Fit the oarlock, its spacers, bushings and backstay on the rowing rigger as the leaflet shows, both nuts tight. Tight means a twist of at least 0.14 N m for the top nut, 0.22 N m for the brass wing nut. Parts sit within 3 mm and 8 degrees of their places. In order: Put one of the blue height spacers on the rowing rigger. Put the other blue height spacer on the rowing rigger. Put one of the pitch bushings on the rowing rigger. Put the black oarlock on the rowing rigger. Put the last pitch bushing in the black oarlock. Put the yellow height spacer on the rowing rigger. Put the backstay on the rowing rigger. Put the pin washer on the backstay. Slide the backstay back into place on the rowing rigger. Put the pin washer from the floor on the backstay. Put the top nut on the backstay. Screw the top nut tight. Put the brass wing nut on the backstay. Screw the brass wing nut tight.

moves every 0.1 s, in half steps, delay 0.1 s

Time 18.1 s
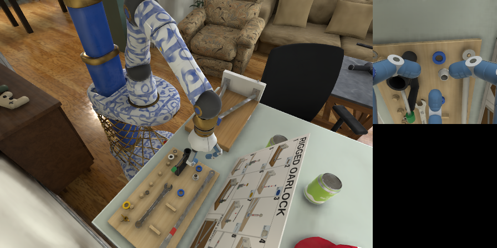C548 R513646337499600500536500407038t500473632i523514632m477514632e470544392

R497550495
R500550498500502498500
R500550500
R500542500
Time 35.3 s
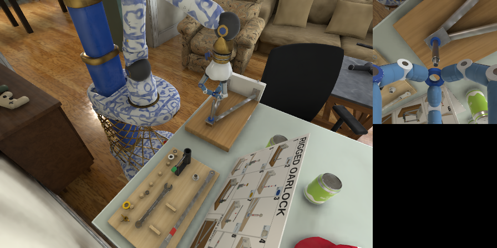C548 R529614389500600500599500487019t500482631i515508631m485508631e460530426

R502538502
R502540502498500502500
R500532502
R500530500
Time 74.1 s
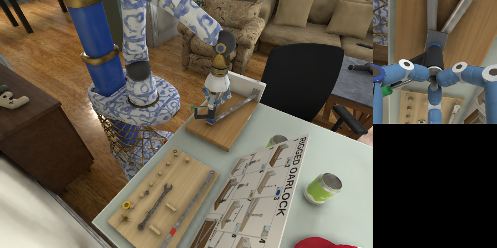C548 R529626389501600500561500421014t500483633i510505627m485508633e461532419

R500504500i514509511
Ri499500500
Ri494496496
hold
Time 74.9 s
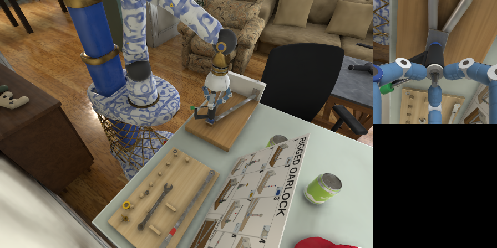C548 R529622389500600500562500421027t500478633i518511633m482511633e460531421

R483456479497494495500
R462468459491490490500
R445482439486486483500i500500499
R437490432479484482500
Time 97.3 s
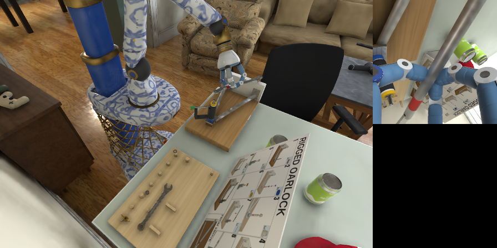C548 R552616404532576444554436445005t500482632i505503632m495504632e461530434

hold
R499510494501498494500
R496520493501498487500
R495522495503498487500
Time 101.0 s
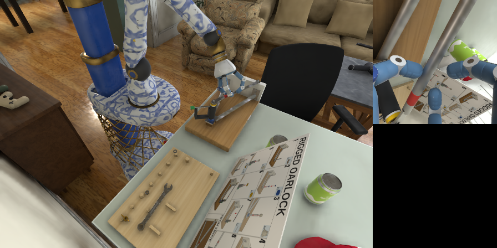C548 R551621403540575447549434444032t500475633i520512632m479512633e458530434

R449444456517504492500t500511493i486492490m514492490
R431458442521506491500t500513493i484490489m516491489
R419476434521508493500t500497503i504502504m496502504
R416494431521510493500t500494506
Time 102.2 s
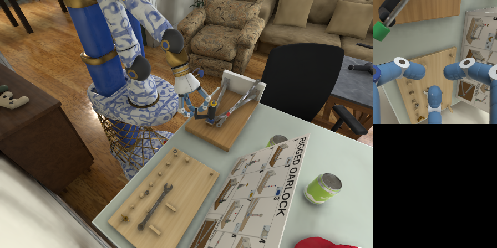C548 R508621369530590468530459414026t500479633i518510632m482510632e431531436

R446554451522516526500
R451564456526514523500
R456572461527514520500
R466582467527514518500
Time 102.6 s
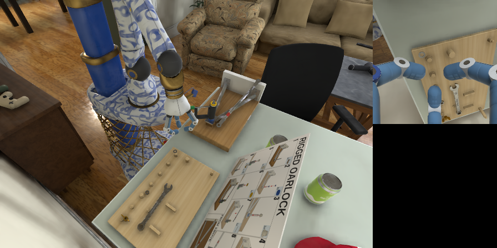C548 R495635359511598484525481405026t500479633i518510632m482510632e448529428

R474586475524512517500
R484572485517508511500
R492550494509504504500
R498524498
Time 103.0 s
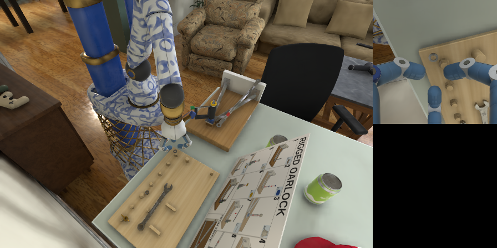C548 R490651355500600500519500402026t500479633i518510632m482510632e473535415

R500506500
hold
hold
hold
R500500500500500502500
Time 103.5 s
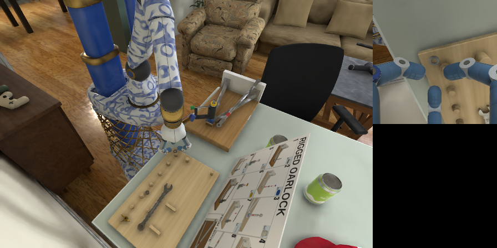C548 R490653355500600500518500402026t500479633i518510632m482510632e475536413

R498504502e492500492
R497506505502500502500e480498484
R497506503e475498481
R500504502502500500500e469496480
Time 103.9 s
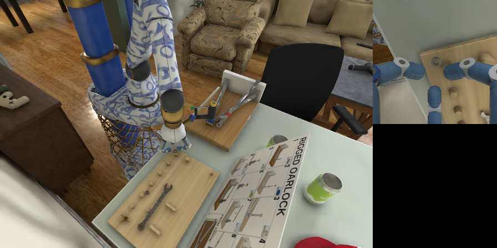C548 R490655355499600501518501402026t500479633i518510632m482510632e472536410

R500500500e465496481
R502494498500500498500e466496485
R503492495498500498500e471496490
R501494496e478498495
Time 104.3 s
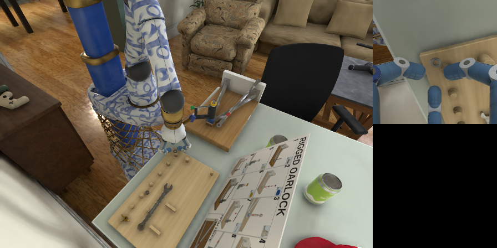C548 R490654355499600501518501402026t500479633i518510632m482510632e466536407

R502496498498498498500e487498499
hold
R500500500500500500500
hold
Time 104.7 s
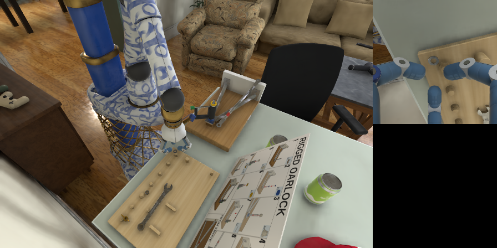C548 R490653354500600500519500402026t500479633i518510632m482510632e463535407

hold
R501512506
R504524507
R503528505
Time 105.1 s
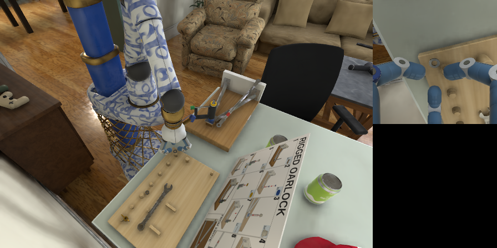C548 R490656355500600500519500402026t500479633i518510632m482510632e464536406

R500528502
R500524502
R500520500
R498512500
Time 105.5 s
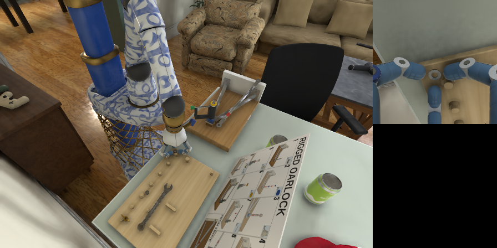C548 R491661355500600500519500402026t500479633i518510632m482510632e466537403

hold
R500504500t500505501i496498501m504498501
R500504500502500500500
hold
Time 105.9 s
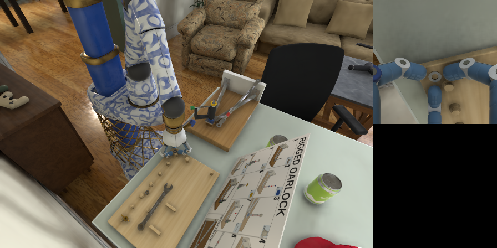C548 R491662355500600500519500402022t500481632i516509632m483509632e466537402

Rt500504500i496498500m504498500
Rt500504500i496498500m504498500
hold
Rt500504501i496498501m504498501
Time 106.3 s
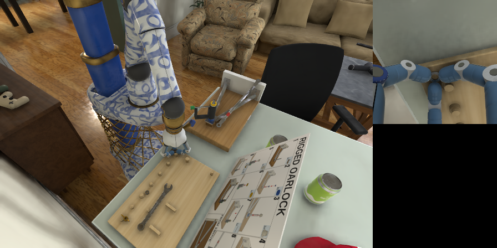C548 R491662355500600501519500402011t500487632i512507632m488507632e466538402

Rt500499501i501500501m499500501
Rt500501499i498499499m502499499
Rt500502497i496498496m504498496
Rt500502498i496498497m504498497
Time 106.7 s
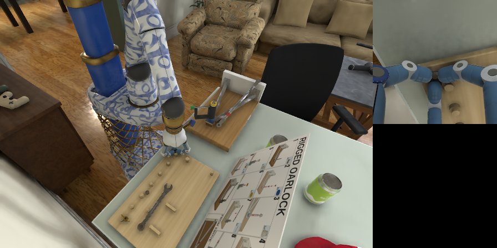C548 R491662355500600501519500402010t500487632i511506632m488506632e466538402

Rt500503499
Rt500503499
hold
hold
R500490500t500504498i493496497m507496497
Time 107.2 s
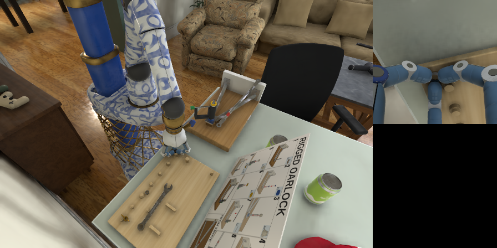C548 R491662355500600501519501402010t500487632i511506632m488507631e466538402

R500474500498500498500t500505497i493496496m507496496
R500448502488500494500
R501428506481500488500
R507420511474500485500i492496495
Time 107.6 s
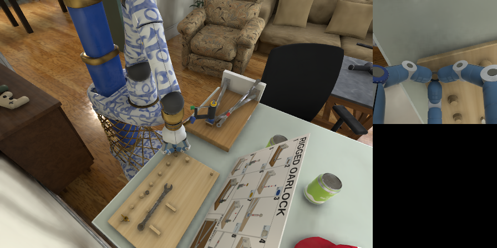C548 R491653356503600494519494402010t500487632i511506632m489506632e460533412

R511422514469500482500
R516428517469500480500
R519430522470498478500
R529430528474498477500
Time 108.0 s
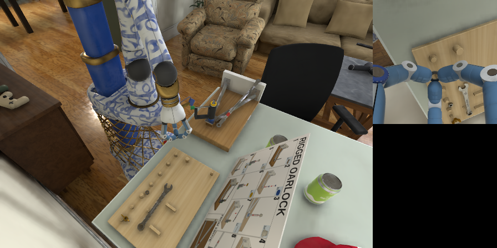C548 R493638358515595475517472405010t500487632i511506633m489506632e451529429

R537430535478498476500
R549432542494498485500
R558438548513496495500
R560450546524496507500
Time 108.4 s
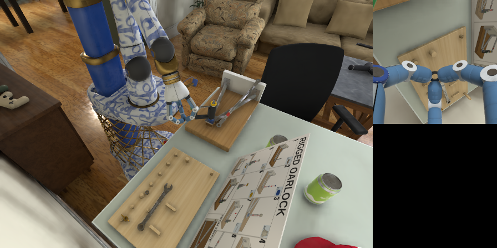C548 R504621367530588463513458410010t500487632i511506633m489507632e440531448

R559460544530498516500
R559472544534498521500
R559482544532498523500
R562490547529498526500
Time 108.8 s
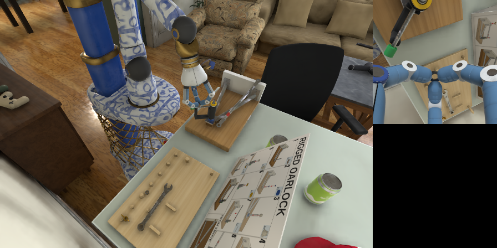C548 R515613376521596480517477404010t500487632i511506633m489507632e445529442

R565498551525500527500
R555512543519500520500
R540520530511500514500
R520514516506500507500
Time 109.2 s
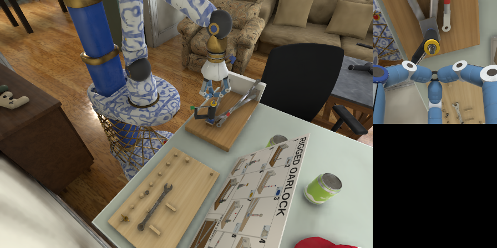C548 R528614388502600499520498402010t500487632i511506633m489507632e460530426

hold
hold
R498500500
R498504500t500506497i491496493m508494494
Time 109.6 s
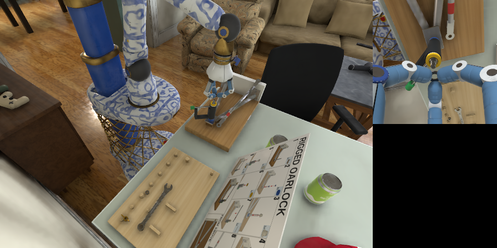C548 R530615389500600500520500402009t500487632i511506633m489507632e461531425

R496516501t500508495i488494490m511492491
R496528499t500507496i491495493m509495493
R498526498t500506497i492496495m509496495
R498520500t500501503i500500504m501501504
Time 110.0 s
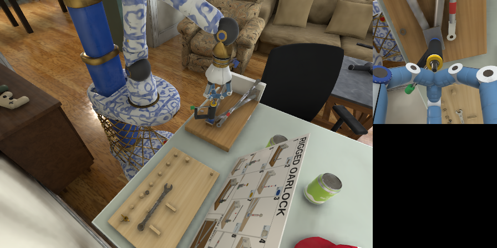C548 R529618389500600500520500402000t500492629i506503629m493503629e461531425

Rt500501503m501500504
R500502500t500503502i498499503m502499502
Rt500502501i499499501m501500501
Rt500503498i495497497m505497497
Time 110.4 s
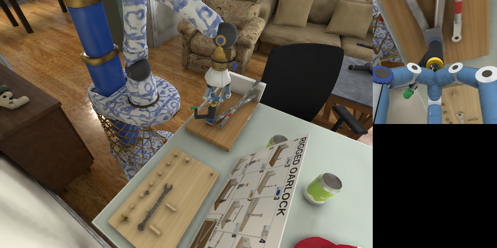C548 R529620389501600500520500402000t500493633i506504632m494503633e461531425

Rt500507494i490494492m510494492
R500500500t500510493i488493490m513493489
Rm513493490
Rt500509494m512494491
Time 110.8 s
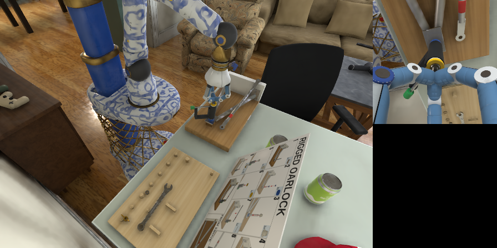C548 R529620389500600500520500402000t500493632i506503632m494503632e461531425

Ri489493491
Rt500508493m511494490
Rt500505495i492494493m509496493
Rt500501498i498497497m503499497
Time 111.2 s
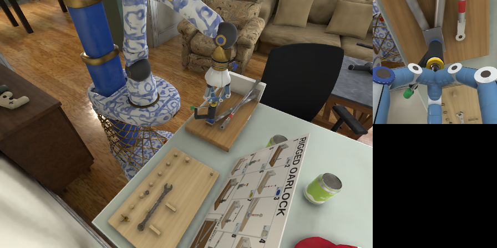C548 R529620389500600500520500402000t500493632i506503632m494503632e461531425

Rt500500499i500499499m501500499
Rt500500499
hold
hold
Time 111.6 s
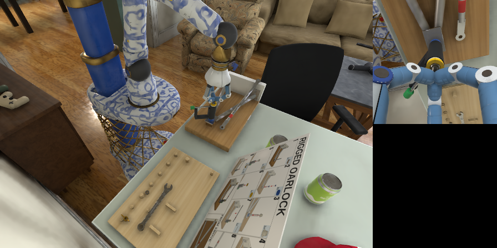C548 R529620389500600500520500402000t500491632i507503631m493503632e461531425

hold
Rt500502499
hold
R502494500t500495501i506503501m495504501
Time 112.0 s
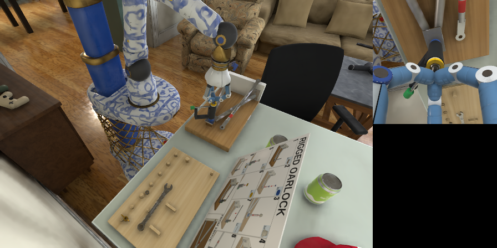C548 R529620389500600500520500402000t500491632i507503631m493504632e461531425

R502474502500498498500t500489501i511506501m490507501
R510458506496494493500t500484501i515508501m486509501
R531460520495488487500t500483500i515509501m484509500
R550472532492482481500t500489500m489506500
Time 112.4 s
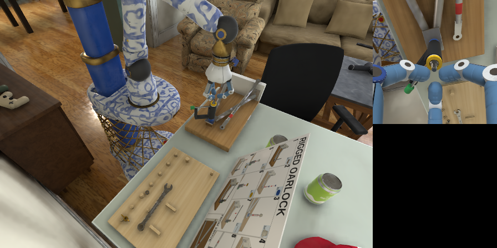C548 R530615390503600499522498402019t500482633i515508632m486509633e459530427

R558488536489478478500
R556500538488476476500
R555508535486476476500
R553512533484476477500i499500500m500499500
